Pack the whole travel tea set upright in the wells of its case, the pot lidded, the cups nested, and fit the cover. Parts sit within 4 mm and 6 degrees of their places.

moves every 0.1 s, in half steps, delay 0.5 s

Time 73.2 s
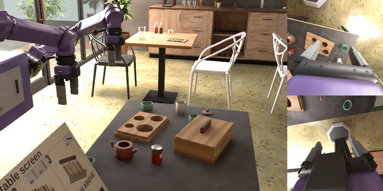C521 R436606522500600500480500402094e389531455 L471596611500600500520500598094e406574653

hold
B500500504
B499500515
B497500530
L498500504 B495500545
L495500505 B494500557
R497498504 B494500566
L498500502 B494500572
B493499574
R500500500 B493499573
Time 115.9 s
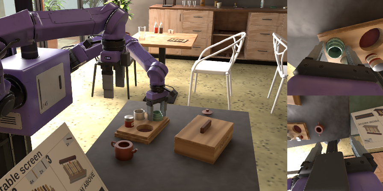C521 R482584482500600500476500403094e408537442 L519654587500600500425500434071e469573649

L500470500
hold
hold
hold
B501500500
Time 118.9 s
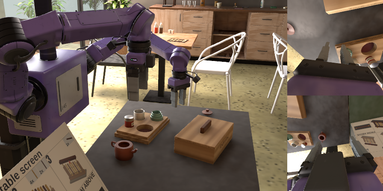C521 R500584476500600500475500403094e427537437 L545639587500600500422500438037e486568645

L596530575500528498500
L588528571502524498500
L578524560502518498500
L561518548500512498500
L543512533500508498500
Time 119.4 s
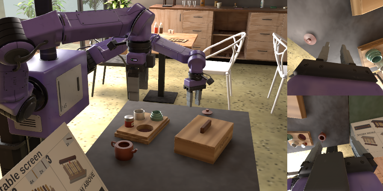C521 R501584477500600500475500403094e427537437 L565645604499600499411499454037e491572641

L523508519
L512502506
hold
hold
hold
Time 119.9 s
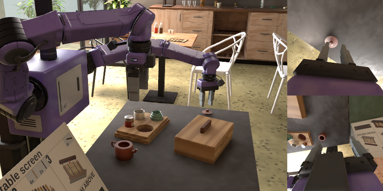C521 R501584476500600500475500403094e427537437 L582651618499600500406499467037e500579629

L500518500
L500534502
L500544502
L500538500
L500526500500500498500
L500514500
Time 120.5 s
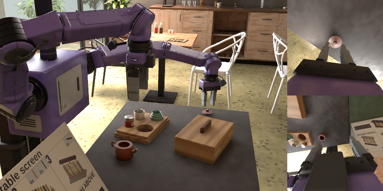C521 R501584476500600500475500403094e427537437 L584652619500600500405500468037e502582626

L500506500
hold
hold
L500500500500500500463
hold
